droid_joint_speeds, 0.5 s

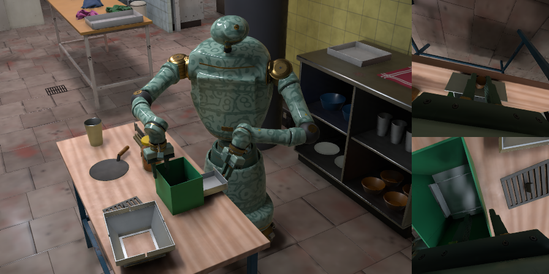R joints 94 20 -75 61 114 -115 37, 653 -161 121, 0 0 -100, 64 -77 0, 40. L joints 61 33 -66 113 72 -89 48, 508 62 34, 31 -34 -89, 74 67 0, 19. Torso joints 198. Base. Camera 2004 423 1111, -84 -24 -49, -26 97 -4

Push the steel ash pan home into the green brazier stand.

[0.00, -0.02, 0.02, -0.08, -0.02, 0.00, -0.13, 0.64, 0.00, 0.00, 0.00, 0.00, 0.00, 0.00, 0.00, 1.00, 0.000, 0.000, 0.000, 0.000]
